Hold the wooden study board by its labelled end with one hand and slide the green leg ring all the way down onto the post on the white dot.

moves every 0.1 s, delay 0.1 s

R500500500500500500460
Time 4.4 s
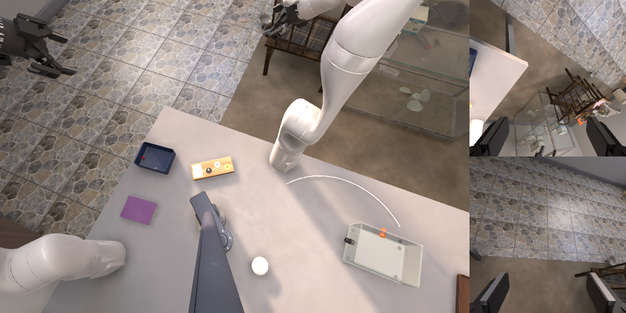C568 R530641429447571547537469588085e559526341 L390619369541582540468472590085e386528269

R494502493499500499460
R485505483497500496460
R476508474496500494460
R471509468495500492460
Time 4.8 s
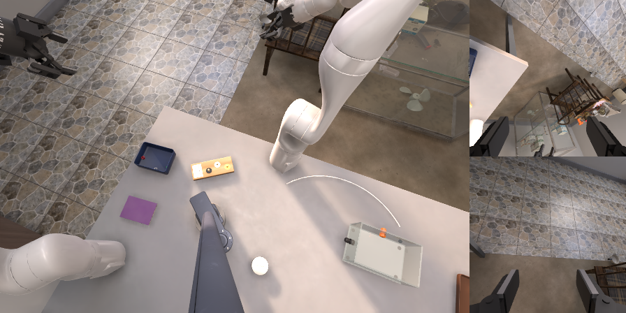C568 R526643425450574545535471589056e556525339 L390619369541582540468472590085e386528269

R471509467494500492470
R476507472495501494500
R479507476496501495500
R480506478497500495500
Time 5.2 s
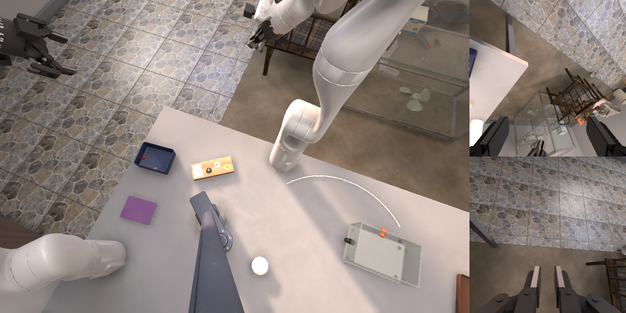C568 R514646412458582539534474590016e547524327 L390619369541582540468472590086e386528269

R483505481497500495500
R486504484497500496500
R486505484497499497500
R486505484497500496500
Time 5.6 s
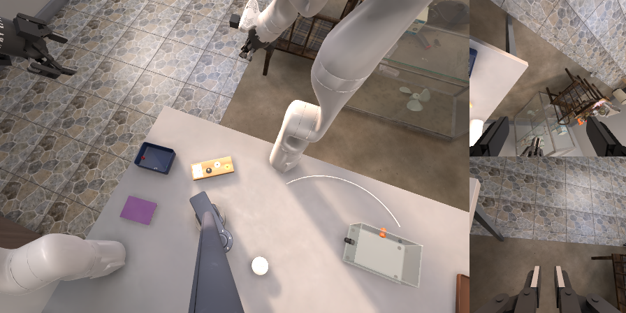C568 R506649402464587535531476592016e544524320 L390619369541582540468472590085e386528269

R486504484497500496500
R487504486498500497500
R488504486497500497500
R488504486497500497500
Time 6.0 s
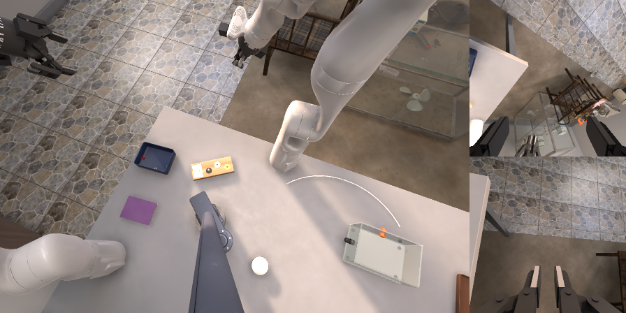C568 R501651397468589532531478592016e544524318 L390619369541582540468472590085e386528269

R488503487498500497500
R488504487498500497500
R488503488498500497500
R489503488498500497500
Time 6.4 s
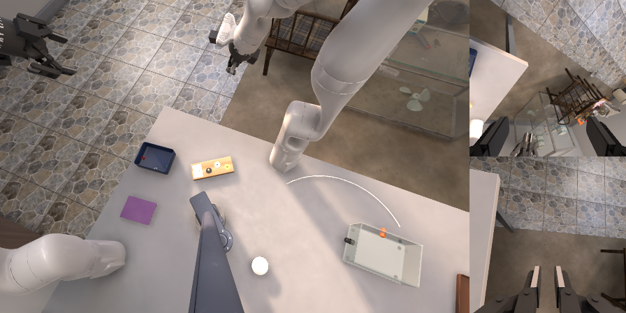C568 R495652390473592529530480593016e545524318 L390619369541582540468472590085e386528269

R490504488498500498500
R490504489498500498500
R490503489498500497500
R489503489498500497500
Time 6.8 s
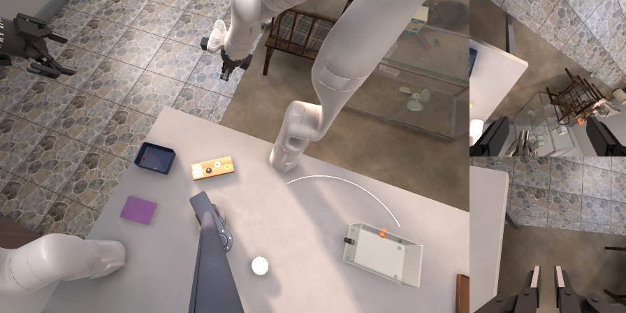C568 R491654385477594526529481594016e546524322 L390619369541582540468472590085e386528269

R489504487497500498500
R489503488498500498500
R489503488498500497500
R490503488498500497500e498501517
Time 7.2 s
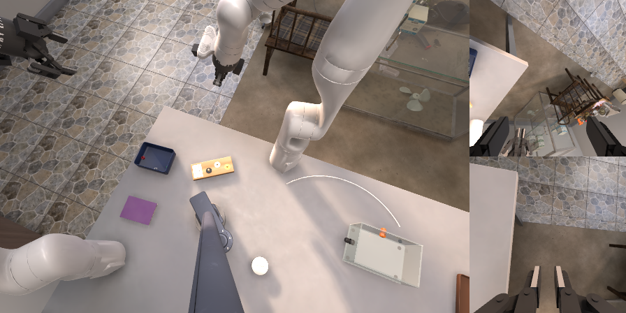C568 R486655380481595523528483594016e547524329 L390619369541582540468472590086e386528269

R489504488498500497500e495501515
R489504488498500497500
R486504485498500497500
R482505480497500496500e485503522
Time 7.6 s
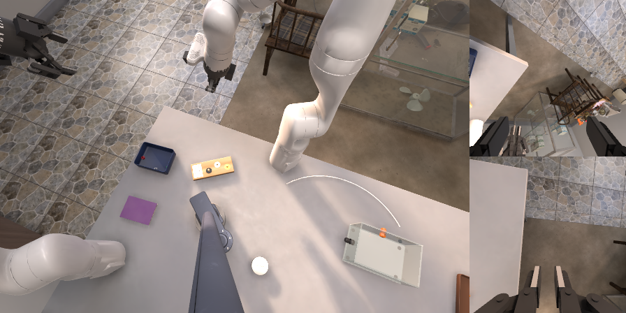C568 R481657374485597520528485595016e544524337 L390619369541582540468472590086e386528269

R480506477496500495500e479504525
R477508474495500494500
R473509469495501493500
R469510465494501492500
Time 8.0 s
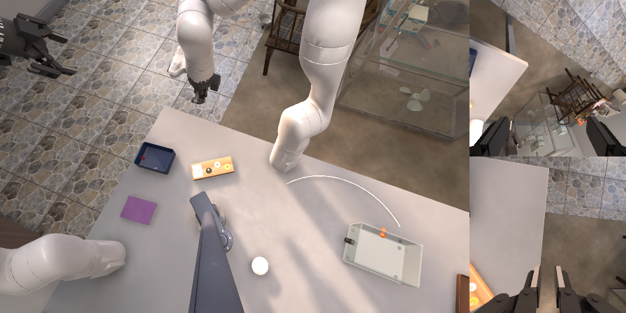C568 R471660362494599513527489596016e532527349 L390619369541582540468472590085e386528269

R467510463494500492500
R467511463494500492500
R467511463494500492500
R467511463493500491500
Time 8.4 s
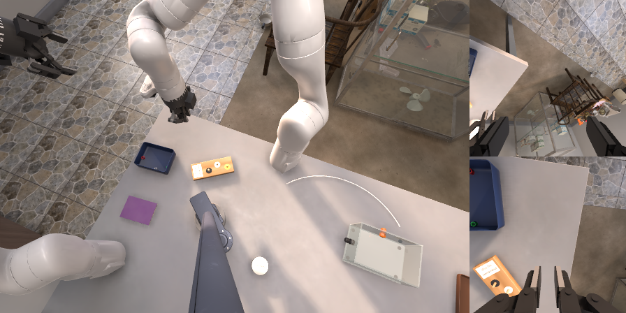C568 R458664348505600505527494596016e516533357 L390619369541582540468472590086e386528269

R467510462493500492500
R467511463494500492500
R468513464494500492500e449533502
R470517466495500493500e453534500
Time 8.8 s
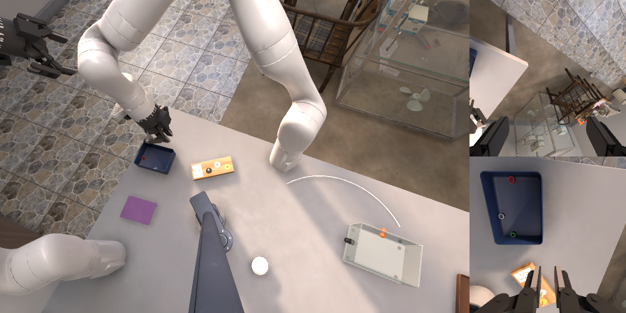C568 R442670329520598494526500596016e487548361 L390619369541582540468472590086e386528269

R474522471496500496500
R479524477498500498500
R486522486499500499500
R492515492
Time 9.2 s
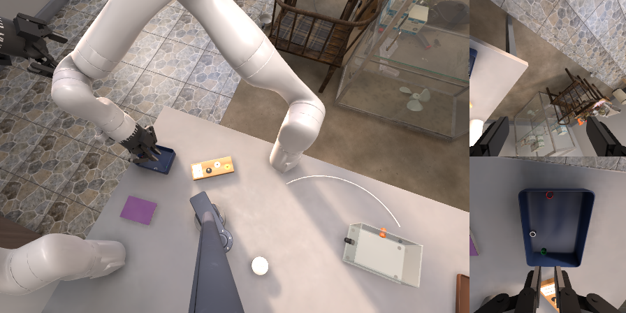C568 R433679319525596491526503596016e472560358 L390619369541582540468472590086e386528269

R497507498
R499501499
hold
hold
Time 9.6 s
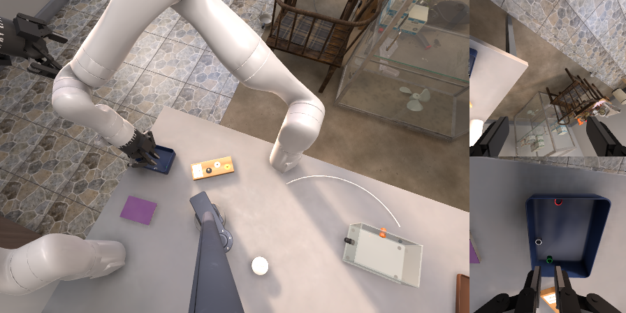C568 R432681318524597491526503596016e470561358 L390619369541582540468472590086e386528269

hold
R505511499501500500500
R510523498502500499500
R512528497
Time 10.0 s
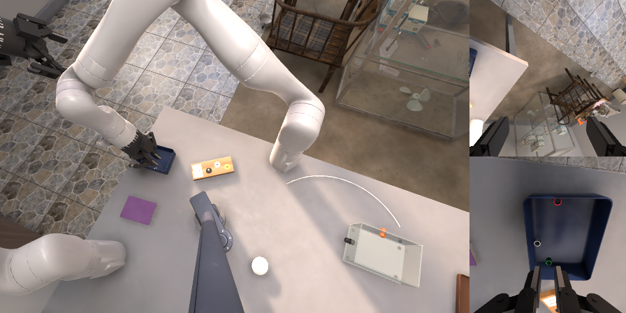C568 R434686318525596492526501596016e469563357 L390619369541582540468472590085e386528269

R509524499502501500500
R506518499
R504512498500500500484
R501506500
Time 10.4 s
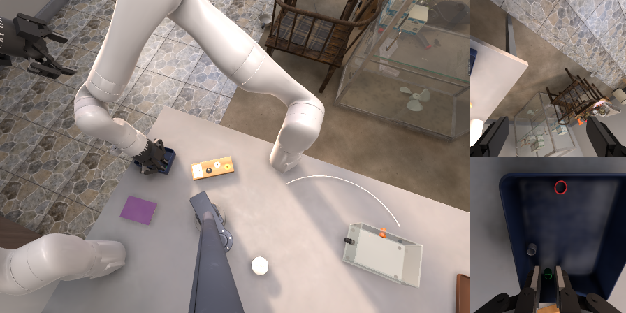C568 R437694317525597493527500596016e466565356 L390619369541582540468472590086e386528269

R501502500
hold
hold
hold
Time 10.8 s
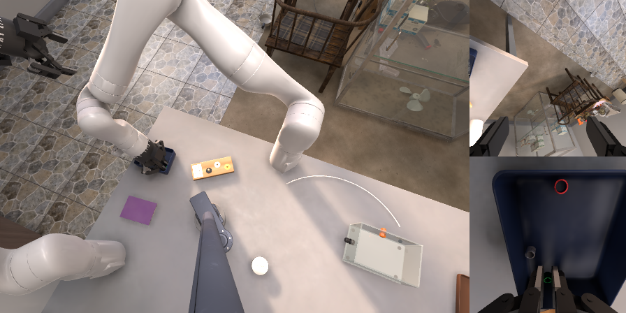C568 R437695317525597493527500596009e466566356 L390619369541582540468472590086e386528269

R500500500
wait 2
R496486501 L508506494495492496500
R494472502 L516513487489484493500
R495465503500503501500e516483502 L521517483487480492500e516496494
R502468503501506500500e517483503 L520517482487478492500e520496494
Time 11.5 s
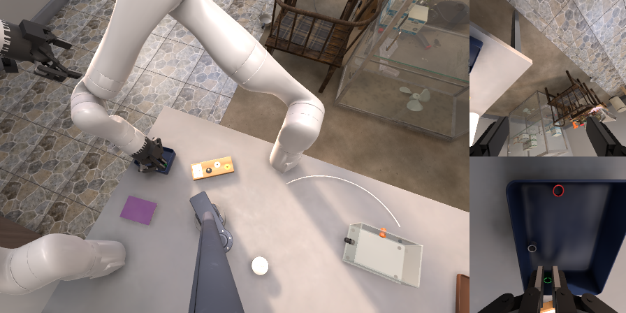C568 R436687318524597493527500596009e470561356 L394623365541583538453484587086e390527267

R511475503501512501500 L522517482486477491500e520497496
R527489503501520501500 L521517483486477491500e519498496
R538499504501525501500 L521517483486478492500e518498496
R540501503500526502500 L520517483487478493500e517498496
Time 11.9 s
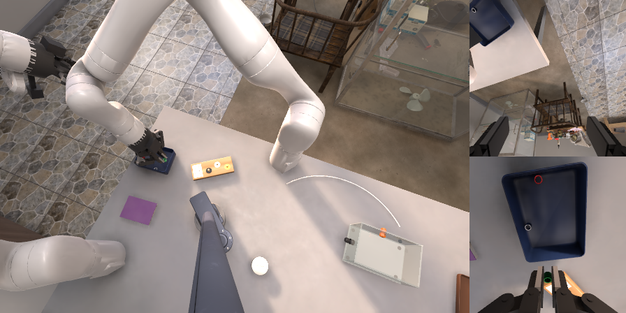C568 R444679319521597490549499587009e482550357 L403631358540585534425509565086e398526266

R540502502499525501500 L521516483487478493500e516499495
R540503503499525501500 L520516483487478493500e515499496
R539503503499525500500 L520517483487479494500e515500497
R539503502499525500500 L520517483487479494500e515500497
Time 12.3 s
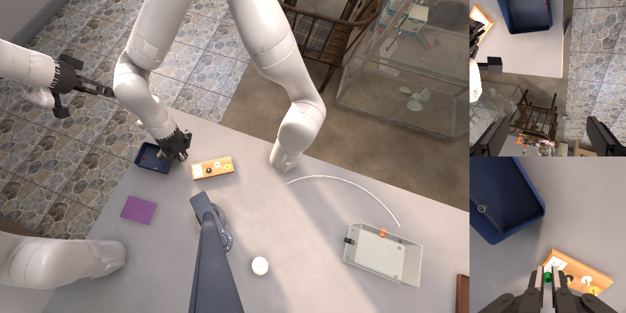C568 R461680320513598482579500562009e497541358 L412638350539587530410529533086e405526264

R538503503498523499500 L520516483488479494500e514500498
R534504503498521499500 L518515485489479495500e512500497
R531505502498520499500 L517514486489480495500
R526507502498516499500 L517514485489481495500
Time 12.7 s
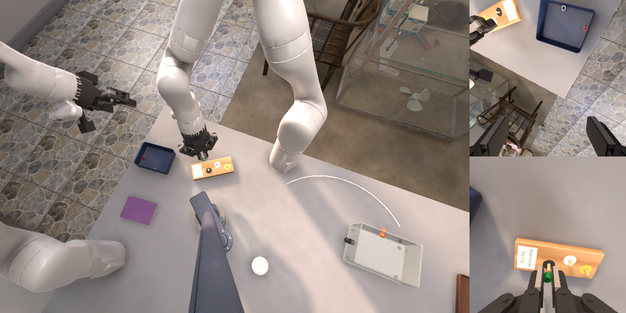C568 R477682321507597477595501531009e507536358 L421645343538589526408540497086e410526263

R515510501499509499500 L517515485489481496500
R507512500500504499500 L518515486489481496500
R504511500500502500500 L518515485489480496500
R502506500 L518514485489480496500
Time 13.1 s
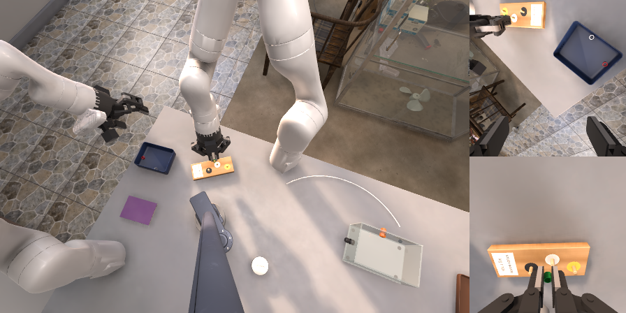C568 R483686322505597474598500519009e506537359 L428651338537590523416543467086e412526263

L518514485489480496500
L518515485489479496500
L518515485489479496500
L518515484489479497500
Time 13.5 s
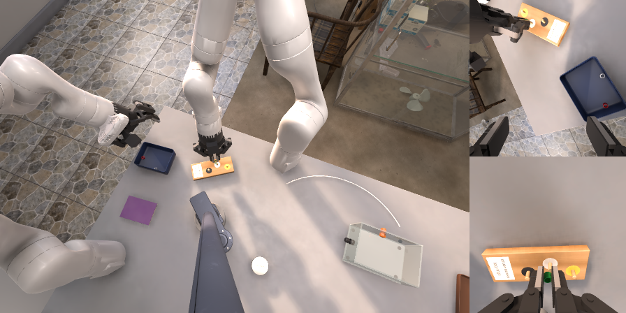C568 R483688322504597474598500518009e505538360 L437658330536591518437538432086e417527264

L519515484489478497500
L519516484489478497500
L519516484489478497500e518504504
L520516483489478497500e520505503
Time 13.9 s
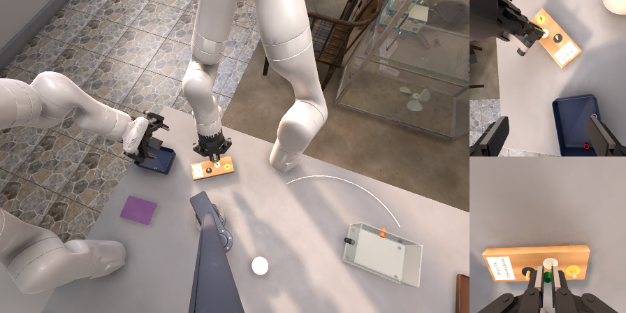C568 R483687322504597474598500518009e505538360 L444665324535592515462529412086e421528265

L520516484488477498500
L521518483488476498500
L521523482488475498500
L520528482488476498500
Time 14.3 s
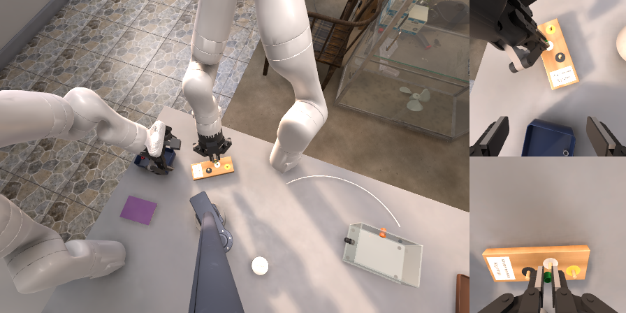C568 R483687322504597474598500518009e505538360 L454673316534594510502510401086e433532269

L513527488492484498500
L506522495497493499500
L501512499
L500503500
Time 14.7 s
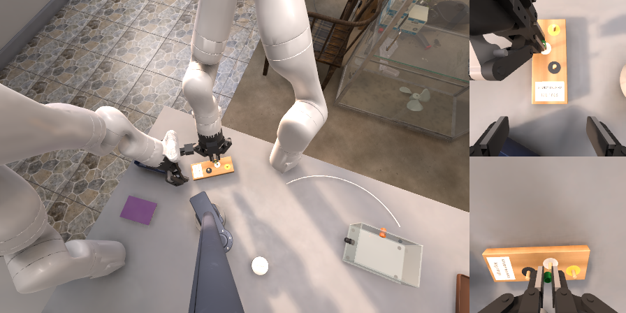C568 R483687322504597474598500518009e505538360 L459684312533594507523500403086e441537276

hold
L500500500500500500500
hold
hold
L505509500500500500491
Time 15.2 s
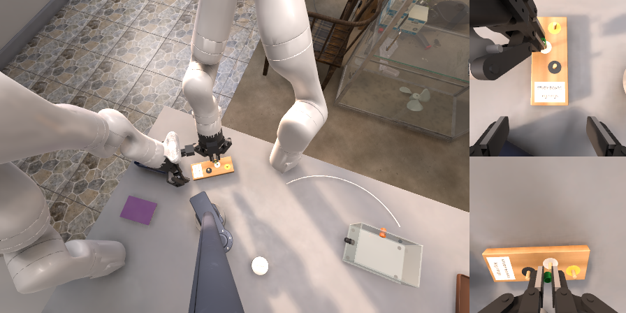C568 R483687322504597474598500518009e505538360 L459685312533594508523500403086e441537276

L510518501e520514513
L510521501e524518515
L510520501
L508517501
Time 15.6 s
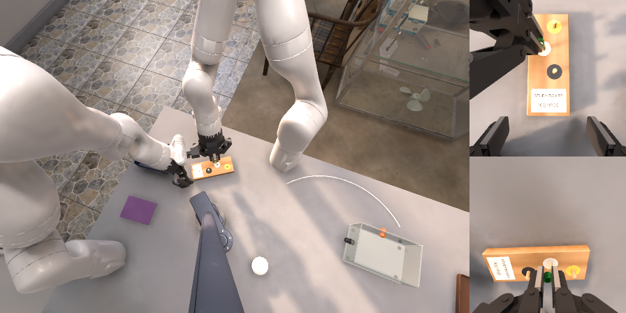C568 R483687322504597474598500518009e505538360 L463692312533594507523500403086e450544282

L505512501
L502507501
L501503500500500500460
L500500500500500500460
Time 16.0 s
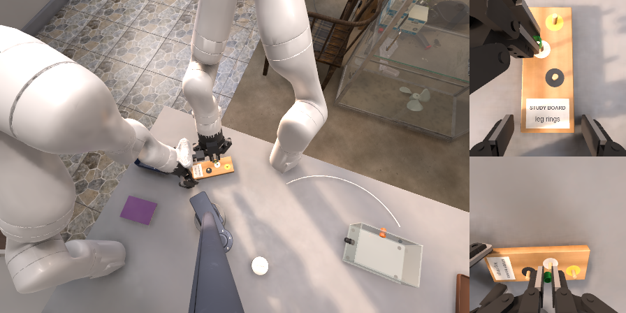C568 R483687322504597474598500518009e505538360 L465697312533594507523500403073e454547285

L500500500500500500460
L500500500501500499490
L500500500501500499490
L500500500500500500490
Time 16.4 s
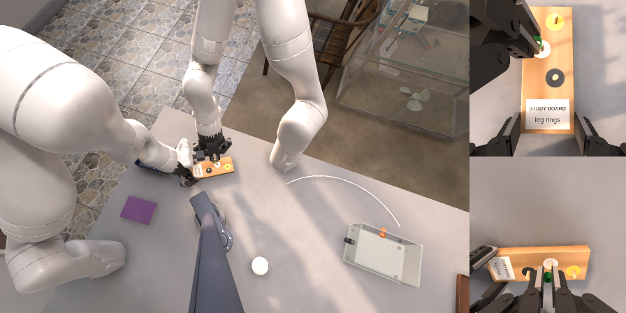C568 R483687322504597474598500518009e505538360 L465697312534594508522500403059e454548285

L500500500
hold
hold
hold
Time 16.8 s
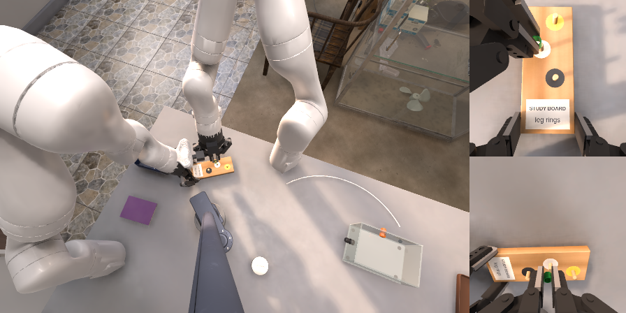C568 R483687322504597474598500518009e505538360 L465697312533594508522500403059e454547285

hold
R501502499
R503503499
R504502499
R502502499
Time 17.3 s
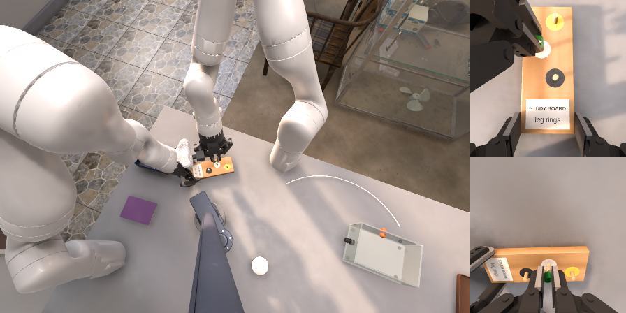C568 R484688322504597474598500518009e504538360 L465697312533594508522500403059e454547285

R501503499
R501504499
R500503500
R500502500
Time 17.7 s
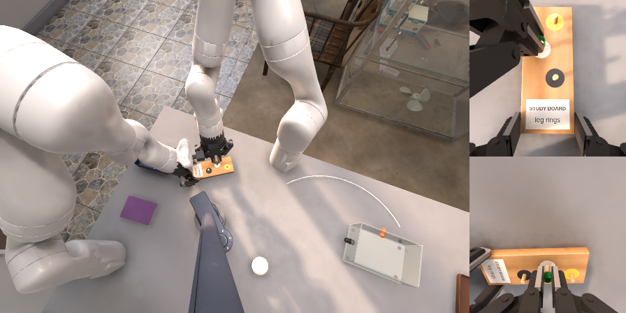C568 R484690321504596474598500518009e502539361 L465697312533594508522500403059e454547285

R500502500
R500503500
R500505500
R500506500
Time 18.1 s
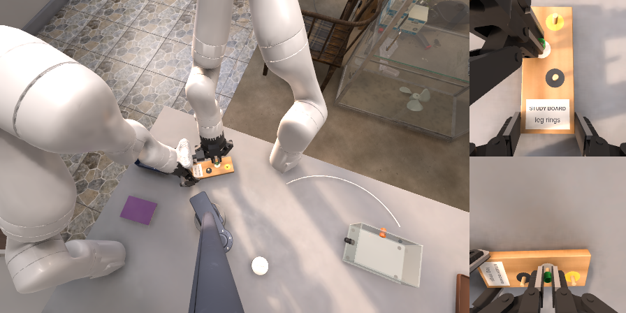C568 R484691321504596474598500518009e500540361 L465697312533594508522500403059e454547285

R500505500
R500503500
R500502500
R500501500
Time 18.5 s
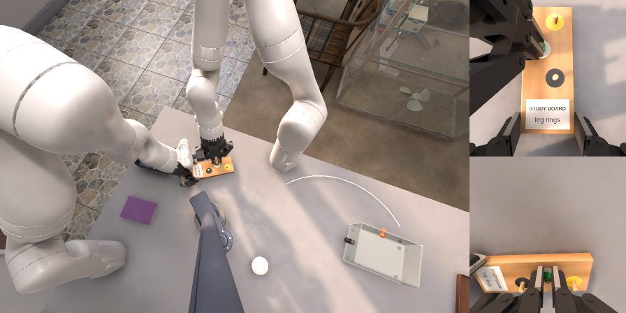C568 R484693321504596474598500518009e498541361 L465697312533594507522500403059e454547285

hold
R500500500 L500500500500500500500
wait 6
R500500500500500500510 L500500500500500500526
R500500500500500500509
hold
